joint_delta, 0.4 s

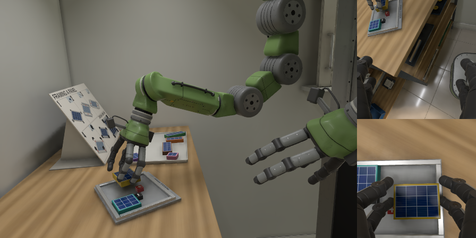R joints -2 -3 48 64 37 -100 109, 629 -154 53, 44 12 -89, 24 -97 -1, 67, tips 18 -42 147, 18 42 147, -18 43 147, -18 -43 147. L joints 33 -42 51 114 162 158 108, 350 165 140, 33 -62 -71, -94 -17 -28, 126, tips 18 74 147, 18 -74 147, -18 -74 147, -18 74 147. Torso joints 733. Base. Camera 665 527 350, -29 -93 -23, -95 31 -5

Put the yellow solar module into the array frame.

R499498490513491509501499t500500500i500501500m500486498r500514498 B500500500
